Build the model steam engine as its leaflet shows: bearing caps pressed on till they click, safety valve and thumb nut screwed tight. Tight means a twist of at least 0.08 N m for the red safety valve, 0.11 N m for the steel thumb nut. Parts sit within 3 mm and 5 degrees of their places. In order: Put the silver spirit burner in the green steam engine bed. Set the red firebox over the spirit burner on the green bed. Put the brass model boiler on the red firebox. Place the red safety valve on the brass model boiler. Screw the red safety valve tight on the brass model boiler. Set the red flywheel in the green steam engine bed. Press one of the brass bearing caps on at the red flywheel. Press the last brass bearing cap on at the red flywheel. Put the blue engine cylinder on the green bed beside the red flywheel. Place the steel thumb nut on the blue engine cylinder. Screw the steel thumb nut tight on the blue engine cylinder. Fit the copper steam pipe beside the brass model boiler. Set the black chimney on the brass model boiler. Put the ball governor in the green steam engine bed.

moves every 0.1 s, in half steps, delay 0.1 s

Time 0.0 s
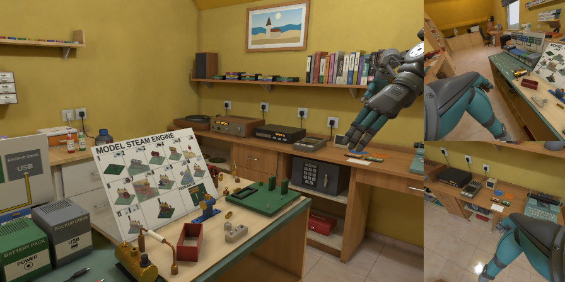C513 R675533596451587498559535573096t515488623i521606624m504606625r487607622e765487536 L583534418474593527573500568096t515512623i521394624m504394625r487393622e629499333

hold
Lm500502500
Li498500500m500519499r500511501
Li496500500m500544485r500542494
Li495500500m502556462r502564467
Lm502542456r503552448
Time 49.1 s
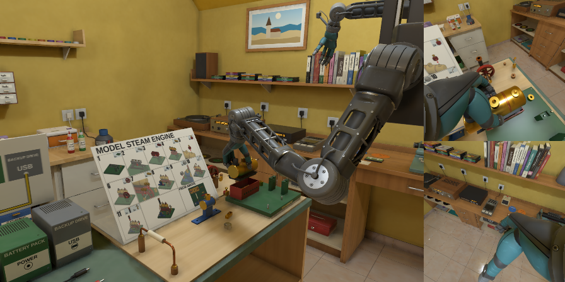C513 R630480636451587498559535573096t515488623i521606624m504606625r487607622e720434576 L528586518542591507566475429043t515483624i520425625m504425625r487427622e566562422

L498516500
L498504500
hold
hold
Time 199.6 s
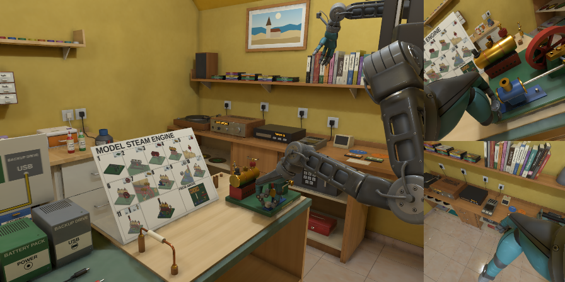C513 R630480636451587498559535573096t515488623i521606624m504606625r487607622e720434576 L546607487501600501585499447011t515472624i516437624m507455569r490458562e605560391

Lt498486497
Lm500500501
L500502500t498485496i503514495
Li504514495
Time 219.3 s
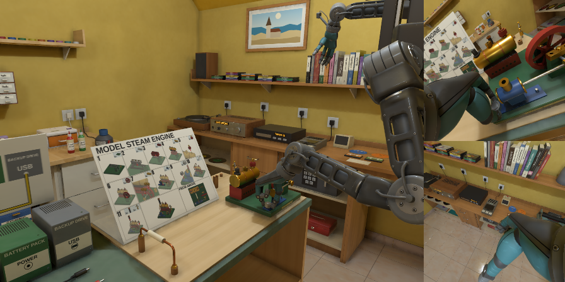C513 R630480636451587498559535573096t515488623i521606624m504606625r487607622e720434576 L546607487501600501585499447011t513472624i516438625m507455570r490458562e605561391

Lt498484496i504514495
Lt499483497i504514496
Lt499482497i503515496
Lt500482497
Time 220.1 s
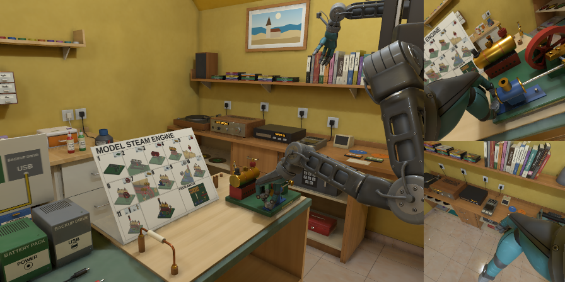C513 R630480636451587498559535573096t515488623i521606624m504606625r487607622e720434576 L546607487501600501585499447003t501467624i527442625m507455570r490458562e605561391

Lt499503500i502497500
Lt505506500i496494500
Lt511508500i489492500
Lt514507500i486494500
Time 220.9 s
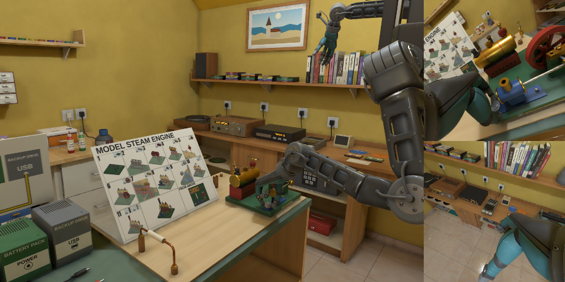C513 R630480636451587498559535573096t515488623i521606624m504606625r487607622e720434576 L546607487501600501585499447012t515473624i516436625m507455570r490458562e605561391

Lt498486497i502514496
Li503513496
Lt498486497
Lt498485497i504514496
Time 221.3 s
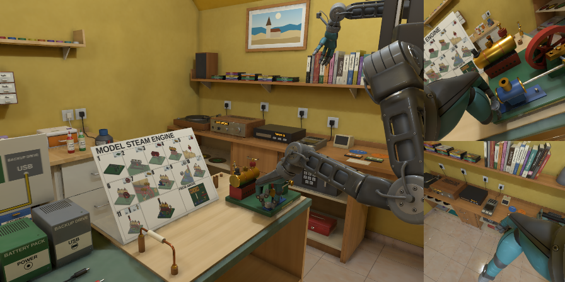C513 R630480636451587498559535573096t515488623i521606624m504606625r487607622e720434576 L546607487501600501585499447010t512471624i517438625m507455570r490458562e605561391

Lt498484497
Lt499483497i504515496
Lt500483497
Lt502483497i501515495
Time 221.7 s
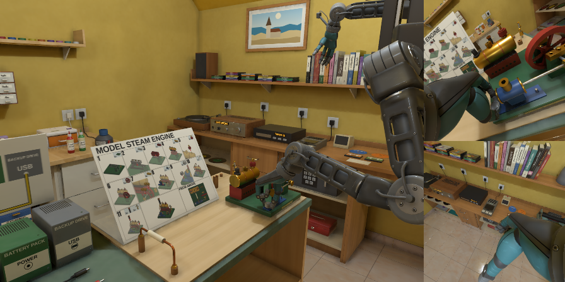C513 R630480636451587498559535573096t515488623i521606624m504606625r487607622e720434576 L546607487501600501585499447006t506469624i524440625m507455570r490458562e605561391

Lt504483497i498514495
Lt497498500i503501500
Lt495501500i504498500
Lt497503500i503497500
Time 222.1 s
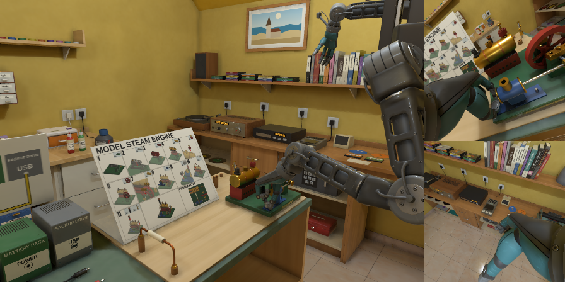C513 R630480636451587498559535573096t515488623i521606624m504606625r487607622e720434576 L546607487501600501585499447002t501466624i528443625m507455570r490458562e605561391

Lt502505500i499494500
Lt509507500i492492500
Lt514507500i487493500
Lt513504500i488497500
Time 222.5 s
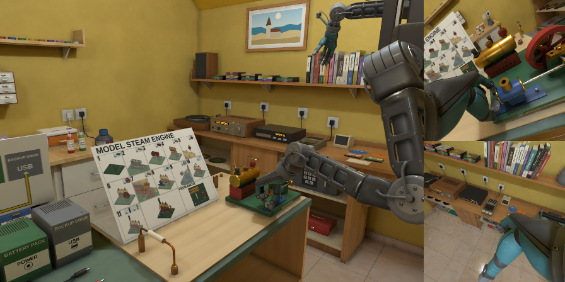C513 R630480636451587498559535573096t515488623i521606624m504606625r487607622e720434576 L546607487501600501585499447011t505472624i525436625m507455570r490458562e605561391

Lt508498499i493503499
Lt504490498i498510498
Lt502485497i501515497
Lt499485497i502514497
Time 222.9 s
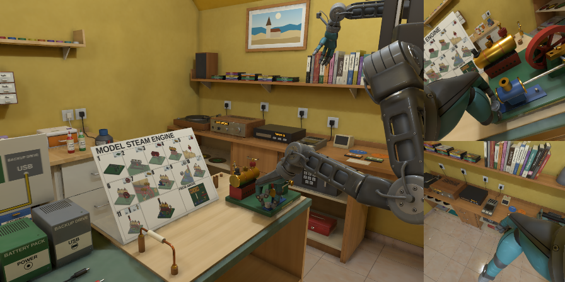C513 R630480636451587498559535573096t515488623i521606624m504606625r487607622e720434576 L546607487501600501585499447012t515473624i516437624m507455570r490458562e605561391

Lt498486497i502514496
Lt498485496i503514495
Lt498484496i503514495
Lt498484496i504514495
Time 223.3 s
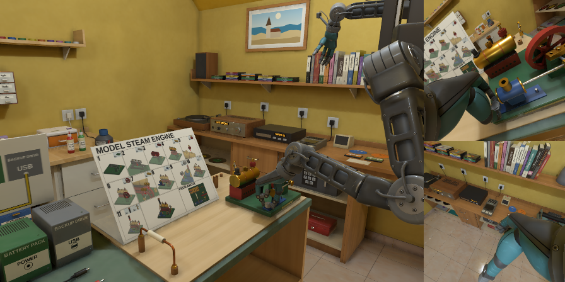C513 R630480636451587498559535573096t515488623i521606624m504606625r487607622e720434576 L546607487501600501585499447010t512472624i517438625m507455570r490458562e605561391

Lt498483497i503515496
Lt499482497i502515496
Lt501482497i501515495
Li500515495
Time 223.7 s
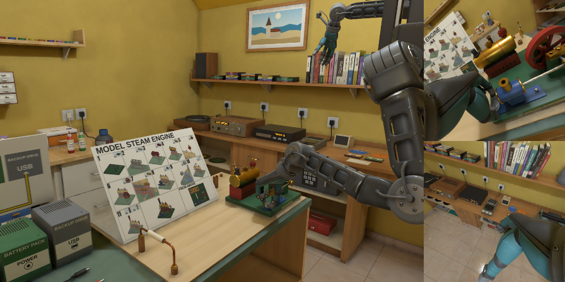C513 R630480636451587498559535573096t515488623i521606624m504606625r487607622e720434576 L546607487501600501585499447006t505469624i524441625m507455570r490458562e605561391

Lt498497500i504502500
Lt497501500i504499500
Lt496502500i503497500
Lt499503500i500495500
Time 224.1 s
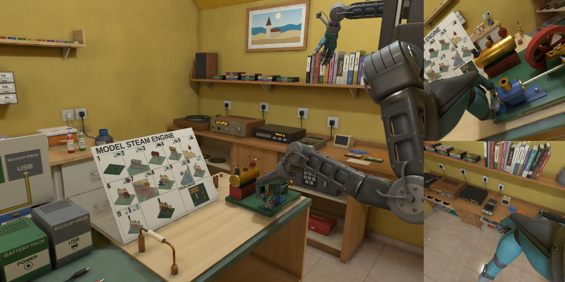C513 R630480636451587498559535573096t515488623i521606624m504606625r487607622e720434576 L546607487501600501585499447003t501467624i530442625m507455570r490458562e605561391

Lt505507500i494493500
Lt512508500i489492500
Lt514506500i487494500
Lt510501499i491500499
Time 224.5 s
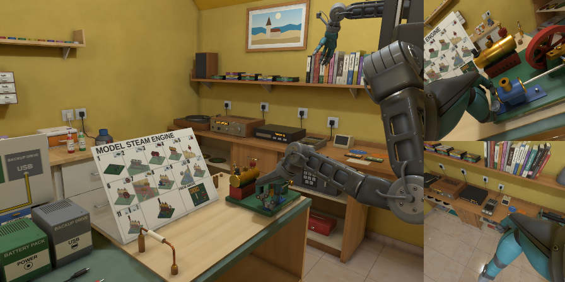C513 R630480636451587498559535573096t515488623i521606624m504606625r487607622e720434576 L546607487501600501585499447014t507474624i522434625m507455570r490458562e605561391

Lt506493499i496508499
Lt503486497i500514497
Lt502485497i502515497
Lt498486497
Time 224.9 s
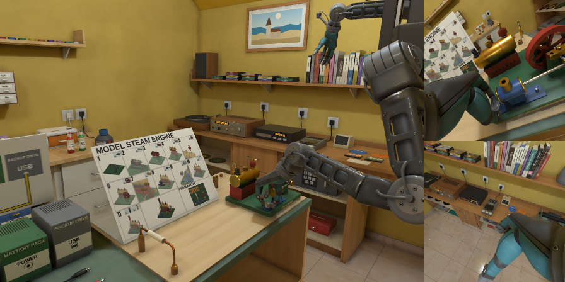C513 R630480636451587498559535573096t515488623i521606624m504606625r487607622e720434576 L546607487501600501585499447010t515472624i516438625m507455570r490458562e605561391

Lt498486497i503513496
Lt497485496i503513495
Li504514495
Lt499484497
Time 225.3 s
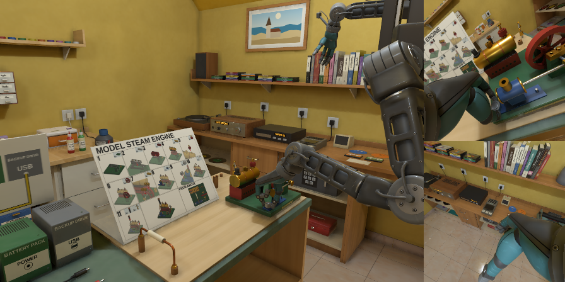C513 R630480636451587498559535573096t515488623i521606624m504606625r487607622e720434576 L546607487501600501585499447009t511471624i518438625m507455570r490458562e605561391

Lt500483497i503514496
Lt500483498i501515496
Lt501483497i500515496
Lt503483497
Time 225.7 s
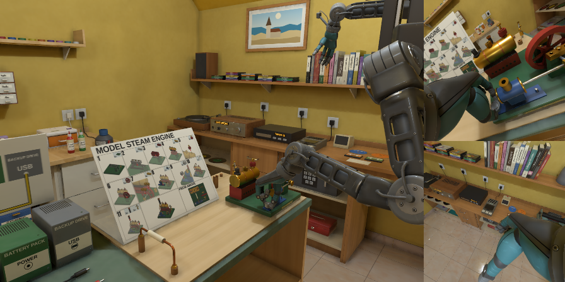C513 R630480636451587498559535573096t515488623i521606624m504606625r487607622e720434576 L546607487501600501585499447005t504468624i525441625m507455570r490458562e605561391

Lt497499500i504500500
Lt496501500i505498500
Lt498503500i504496500
Lt503506500i497494500
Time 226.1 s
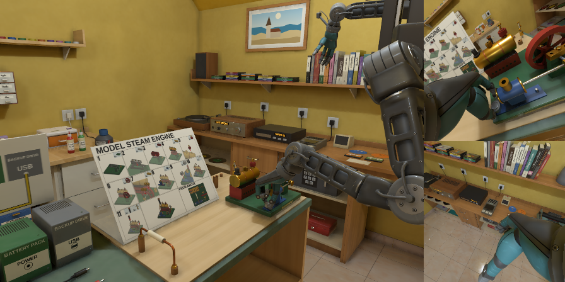C513 R630480636451587498559535573096t515488623i521606624m504606625r487607622e720434576 L546607487501600501585499447003t499467624i530442625m507455570r490458562e605561391

Lt510508500i491493500
Lt514507500i487494500
Lt512503500i489497500
Lt507496499i494504499
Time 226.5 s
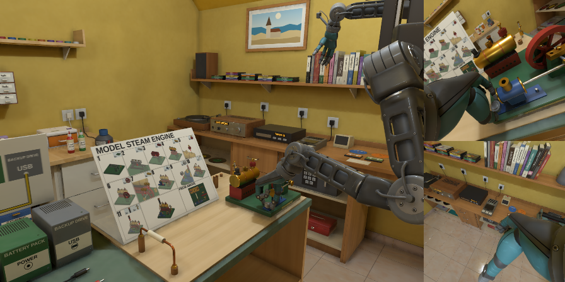C513 R630480636451587498559535573096t515488623i521606624m504606625r487607622e720434576 L546607487501600501585499447015t511475624i520434625m507455570r490458562e605561391

Lt503488498i498512497
Lt502484497i501515496
Lt499485497i502514496
Lt498486496i503514496
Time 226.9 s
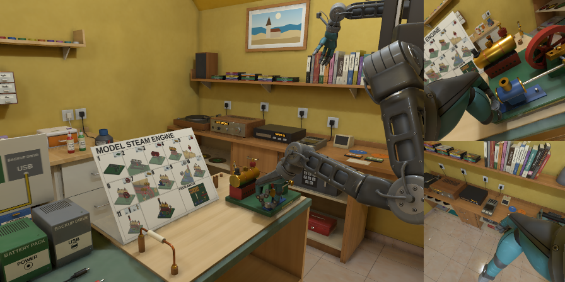C513 R630480636451587498559535573096t515488623i521606624m504606625r487607622e720434576 L546607487501600501585499447011t514472624i516437625m507455570r490458562e605561391

Lt498485496
Lt498485496i504514495
Lt498484496i504515495
Lt498483497i504515496
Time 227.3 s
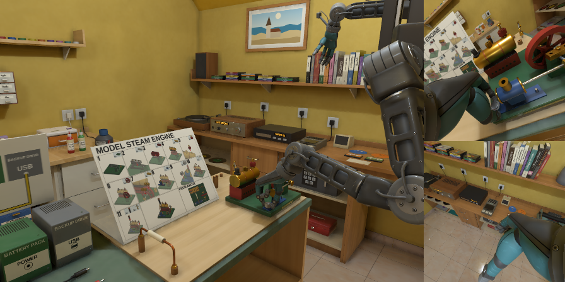C513 R630480636451587498559535573096t515488623i521606624m504606625r487607622e720434576 L546607487501600501585499447009t510471624i521438625m507455570r490458562e605561391

Lt499482497i502515496
Li500515496
Lt503483497i498514495
Lt498498500i503501500
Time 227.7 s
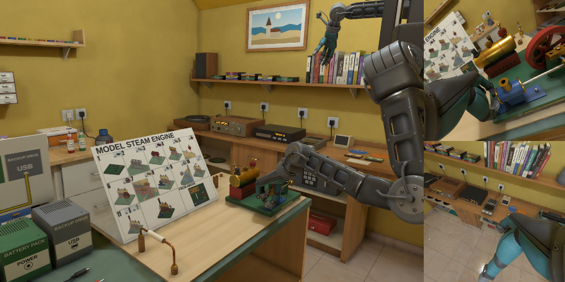C513 R630480636451587498559535573096t515488623i521606624m504606625r487607622e720434576 L546607487501600501585499447002t503467624i526443625m507455570r490458562e605561391

Lt496501500i504498500
Lt497502500i504497500
Lt501504500i500495500
Lt507507500i493493500
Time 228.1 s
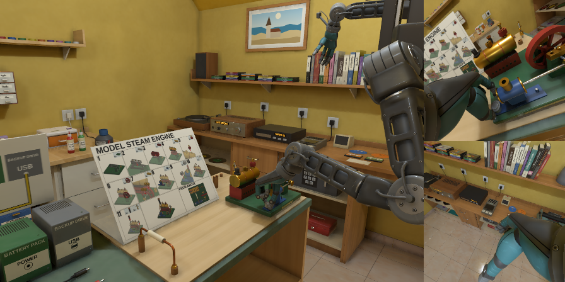C513 R630480636451587498559535573096t515488623i521606624m504606625r487607622e720434576 L545607487501600501585499447005t499468624i530440625m507455570r490458562e605561391

Lt513508500i488493500
Lt513506500i487495500
Lt509499499i492501499
Lt505491498i497509498
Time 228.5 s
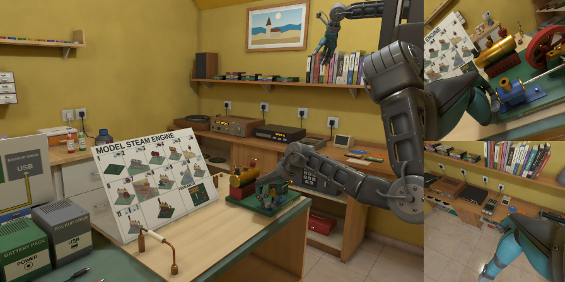C513 R630480636451587498559535573096t515488623i521606624m504606625r487607622e720434576 L546607487501600501585499447015t514475624i516433625m507455570r490458562e605561391

Lt503485497i501515497
Lt499485497i502515496
Lt498486497
L500502500i503513496
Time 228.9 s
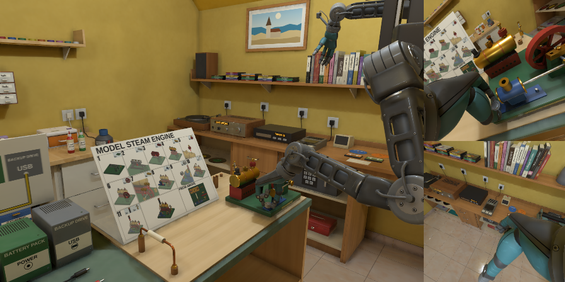C513 R630480636451587498559535573096t515488623i521606624m504606625r487607622e720434576 L546607487501600501585499447010t513472624i516438625m507455570r490458562e605561391

Lt498485497i504514496
Lt498484497i504514496
Li503514496
Lt500483497i502514496
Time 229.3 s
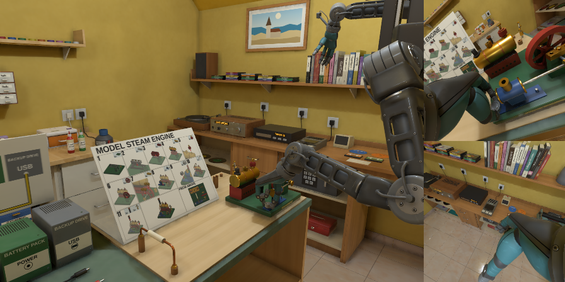C513 R630480636451587498559535573096t515488623i521606624m504606625r487607622e720434576 L546607487501600501585499447008t508470624i521439625m507455570r490458562e605561391

Lt501483497i501515495
Lt502483497
Lt497496500i503502500
Lt496499500i504500500
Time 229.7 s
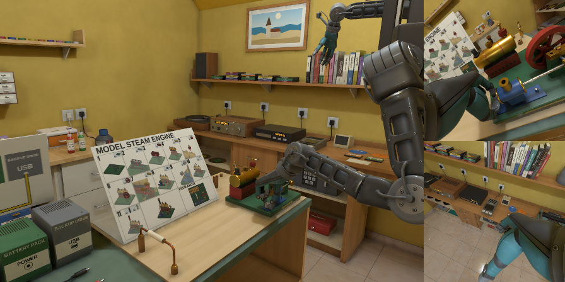C513 R630480636451587498559535573096t515488623i521606624m504606625r487607622e720434576 L546607487501600501585499447003t502467624i527442625m507455570r490458562e605561391

Lt496501500i505498500
Lt499503500i502497500
Lt505506500i496494500
Lt511508500i489493500
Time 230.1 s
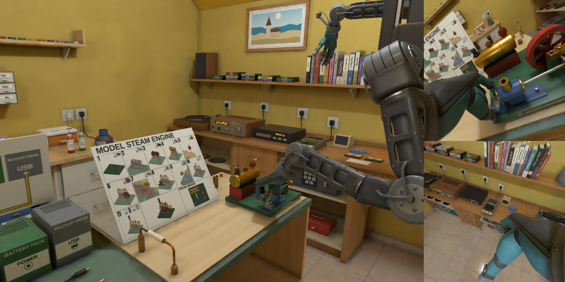C513 R630480636451587498559535573096t515488623i521606624m504606625r487607622e720434576 L546607487501600501585499447007t500469624i529439625m507455570r490458562e605561391

Lt514507500i487494500
Lt511502499i490498499
Lt506494499i495506499
Lt503487497i499513497
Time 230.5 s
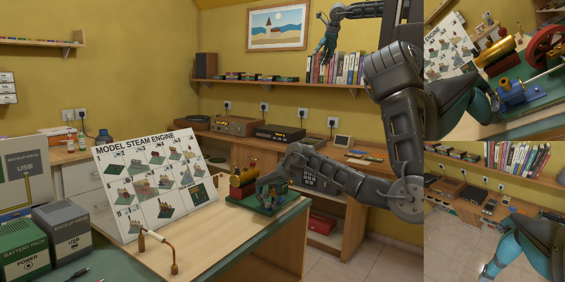C513 R630480636451587498559535573096t515488623i521606624m504606625r487607622e720434576 L546607487501600501585499447013t514474624i516435624m507455570r490458562e605561391

Lt502484497i501515497
Lt498486497i502514496
Lt498486497i503514496
Lt498485496i504514495
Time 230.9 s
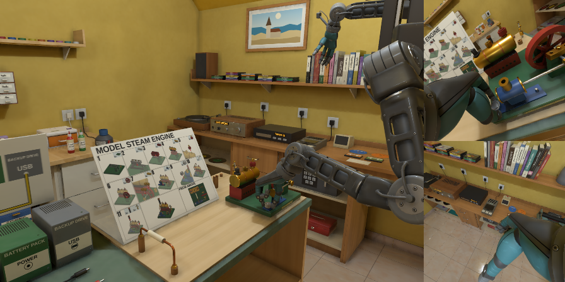C513 R630480636451587498559535573096t515488623i521606624m504606625r487607622e720434576 L546607487501600501585499447010t513472624i516438625m507455570r490458562e605561391

Lt498485496i505514495
L500500500t498484496i504515495
Lt499483497i503515496
Lt500482498i501515496
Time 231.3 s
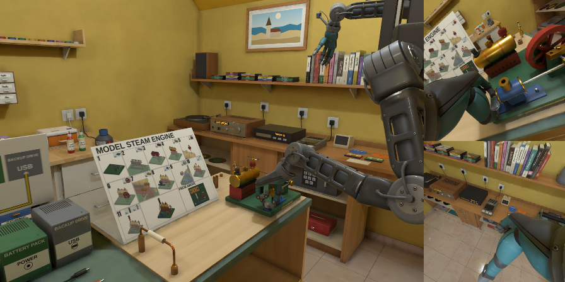C513 R630480636451587498559535573096t515488623i521606624m504606625r487607622e720434576 L546607487501600501585499447008t507470624i523440625m507455570r490458562e605561391

Li500515496
Lt503483497i498514495
Lt497498500i503501500
Lt496502500i504498500
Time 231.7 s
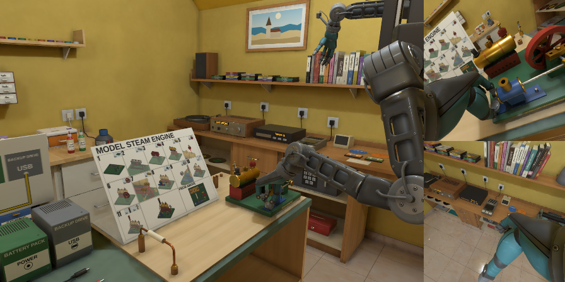C513 R630480636451587498559535573096t515488623i521606624m504606625r487607622e720434576 L546607487501600501585499447001t501466624i528443625m507455570r490458562e605561391

Lt498503500i504496500
Lt502505500i499494500
Lt509507500i492492500
Lt514508500i487493500
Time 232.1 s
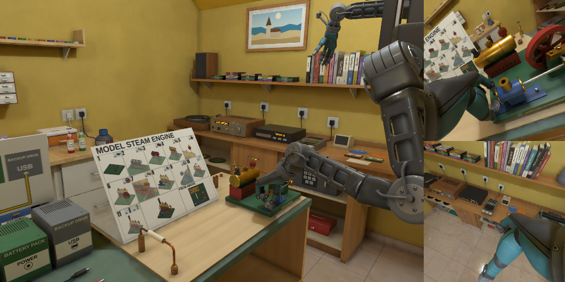C513 R630480636451587498559535573096t515488623i521606624m504606625r487607622e720434576 L546607487501600501585499447009t502471624i528437625m507455570r490458562e605561391

Lt513504500i488497500
Lt508498499i493503499
Lt504490498i498511498
Lt502485497i501515497
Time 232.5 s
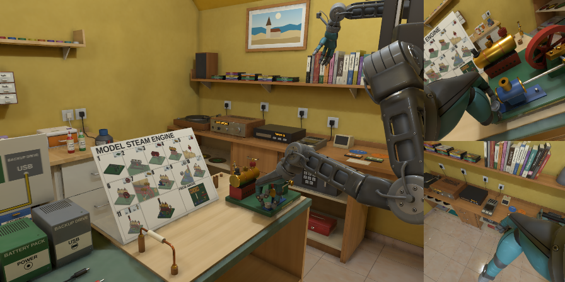C513 R630480636451587498559535573096t515488623i521606624m504606625r487607622e720434576 L546607487501600501585499447012t515473624i516437625m507455570r490458562e605561391

Lt498486497i501514496
Lt498486497i502513496
Li503513495
Lt498485496i504514495
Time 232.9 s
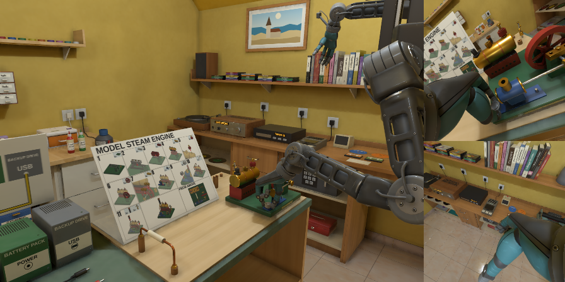C513 R630480636451587498559535573096t515488623i521606624m504606625r487607622e720434576 L546607487501600501585499447010t513472624i517438625m507455570r490458562e605561391

Lt498484496i504514495
Lt498483497i503514496
Lt499483497i502515496
Lt501483498i501515496
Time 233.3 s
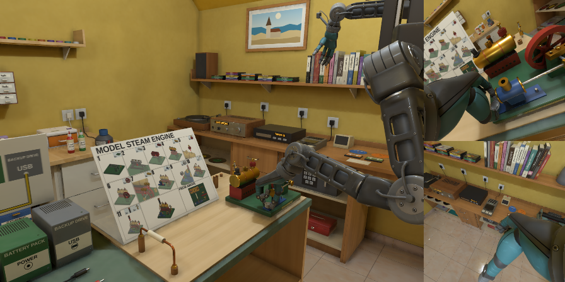C513 R630480636451587498559535573096t515488623i521606624m504606625r487607622e720434576 L546607487501600501585499447006t506469624i523440625m507455570r490458562e605561391

Lt503483497
Lt497497500i503502500
Lt496500500i504499500
Lt496501500i504498500
